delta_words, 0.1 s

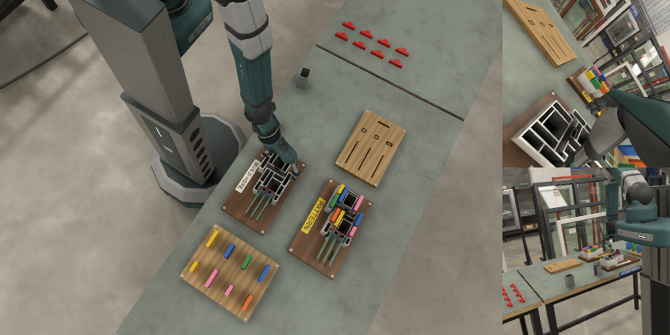R 105 1002 364, -15 98 -15, 83 4 -56, 96, tips 15 -12 123, 21 105 124, 4 105 126. Base. Camera 1960, 2 94 33, 100 -2 0

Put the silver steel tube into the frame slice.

R right 4 up 21 away 15 tipright 1 close 21t500516501i500486501m500488499 B500500500
